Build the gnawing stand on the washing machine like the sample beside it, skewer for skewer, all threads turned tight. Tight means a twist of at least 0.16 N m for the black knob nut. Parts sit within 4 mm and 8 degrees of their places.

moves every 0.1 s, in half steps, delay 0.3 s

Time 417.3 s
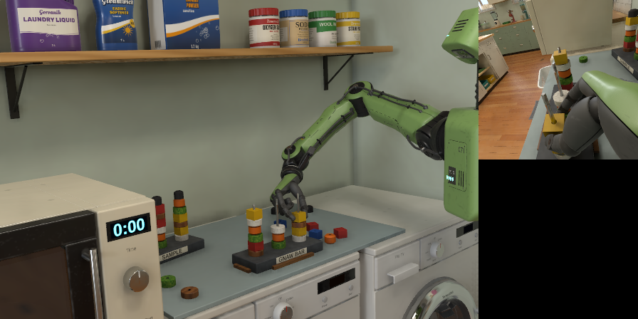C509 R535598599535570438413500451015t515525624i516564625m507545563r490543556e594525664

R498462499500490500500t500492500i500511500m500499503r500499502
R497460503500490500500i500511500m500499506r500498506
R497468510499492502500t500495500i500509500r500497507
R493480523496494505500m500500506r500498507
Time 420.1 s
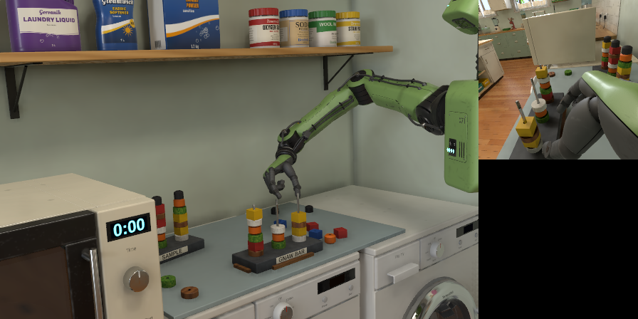C509 R531586619528574438413491451032t515515624i515579625m507543574r490540566e597516667

R503454500e500456500
R503456500e500458500
R501458498e502458501
R501466498e502460501
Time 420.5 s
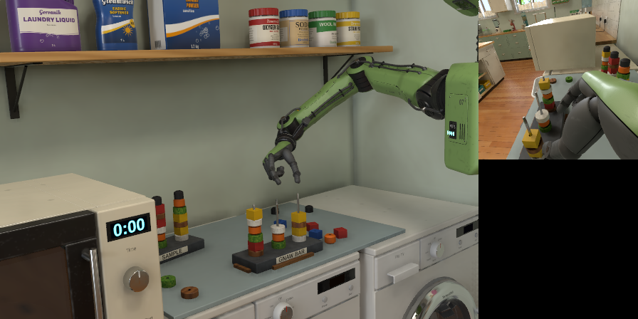C509 R531576619528574438413491451032t515515624i515579625m507543574r490540566e597506667

R503478500e502474501
hold
hold
R497500500
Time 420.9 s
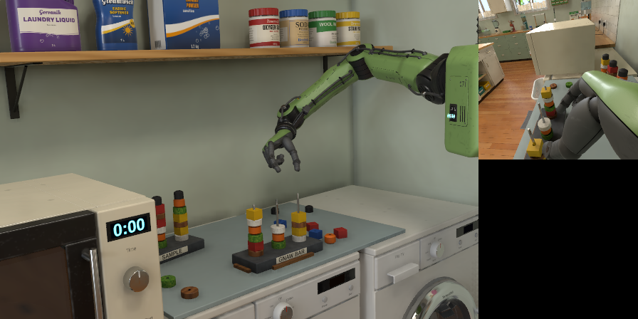C509 R531568618527574438413491451032t515515624i515579625m507543574r490540566e597497667

hold
hold
R513518500500498500500
R527542505501496498500
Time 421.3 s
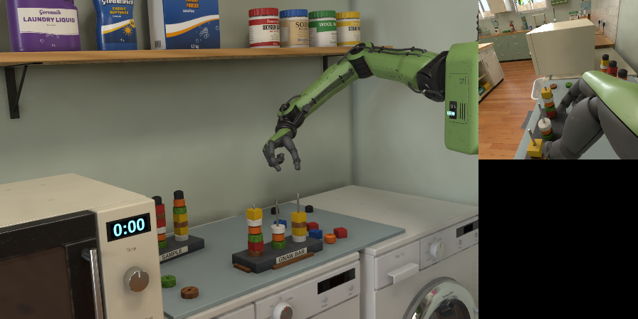C509 R531567619527574438413492451032t515515624i515579625m507543574r490540566e598496667

R543564508501496496500
R552576510503494497500
R562582511504494498500
R569584512505494497500
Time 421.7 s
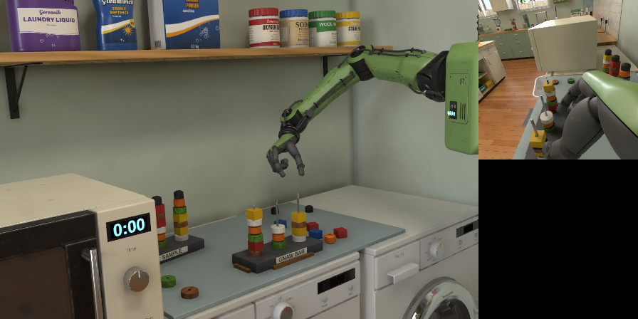C509 R535574619529574439414492450032t515515624i515579625m507543574r490540566e598498667

R573584513505496497500
R572578514507496498500
R566570512508498499500
R559558511508498499500
